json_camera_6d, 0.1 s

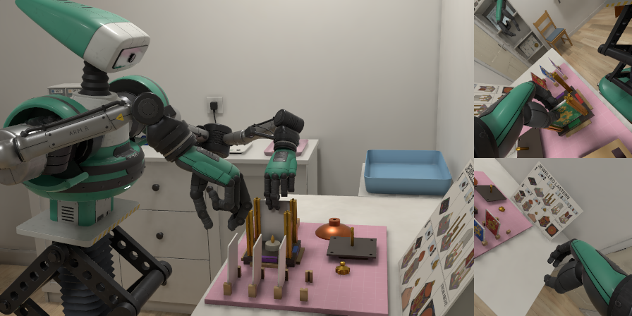R -28 104 936, 4 97 24, 100 -4 0, 24, tips 15 27 124, 23 66 125, 6 66 125, -10 40 66, -22 39 60. L 95 116 1420, 2 98 18, 30 -18 94, 0, tips 15 -39 125, 24 -55 125, 6 -53 126, -10 -42 60, -21 -40 54. Base. Camera 585, -4 -97 -24
{"right": {"position": [-0.028, 0.104, 0.936], "rotation": [-0.012, -0.240, 0.971, 0.999, -0.042, 0.002], "gripper": 0.024, "thumb": [0.015, 0.027, 0.124], "index": [0.023, 0.066, 0.125], "middle": [0.006, 0.066, 0.125], "ring": [-0.010, 0.040, 0.066], "little": [-0.022, 0.039, 0.060]}, "left": {"position": [0.095, 0.116, 1.420], "rotation": [-0.955, -0.034, 0.296, 0.297, -0.176, 0.939], "gripper": 0.000, "thumb": [0.015, -0.039, 0.125], "index": [0.024, -0.055, 0.125], "middle": [0.006, -0.053, 0.126], "ring": [-0.010, -0.042, 0.060], "little": [-0.021, -0.040, 0.054]}, "base": [0.000, 0.000, 0.000]}

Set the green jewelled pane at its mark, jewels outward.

{"right": {"position": [-0.027, 0.104, 0.936], "rotation": [-0.012, -0.240, 0.971, 0.999, -0.042, 0.002], "gripper": 0.024, "thumb": [0.015, 0.027, 0.124], "index": [0.024, 0.067, 0.125], "middle": [0.006, 0.066, 0.125], "ring": [-0.010, 0.040, 0.067], "little": [-0.021, 0.039, 0.060]}, "left": {"position": [0.095, 0.115, 1.419], "rotation": [-0.955, -0.034, 0.296, 0.297, -0.177, 0.938], "gripper": 0.002, "thumb": [0.015, -0.038, 0.125], "index": [0.024, -0.056, 0.125], "middle": [0.007, -0.054, 0.126], "ring": [-0.010, -0.042, 0.059], "little": [-0.022, -0.040, 0.054]}, "base": [0.000, 0.000, 0.000]}
